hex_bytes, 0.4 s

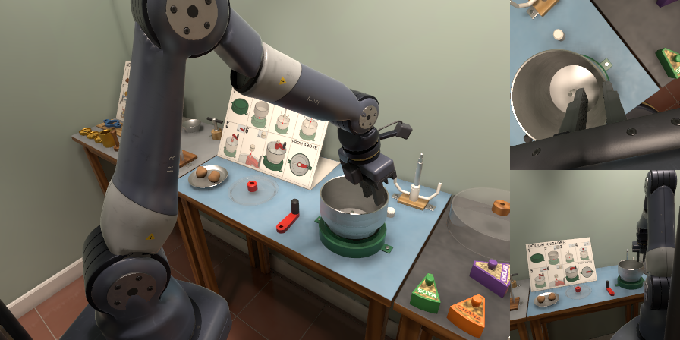R 210 449 576, 28 95 13, 43 0 -90, 23. Base. Camera 1390, -6 53 85, 99 11 0

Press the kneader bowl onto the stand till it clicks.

7595469DE7F55B5800FF4800800800
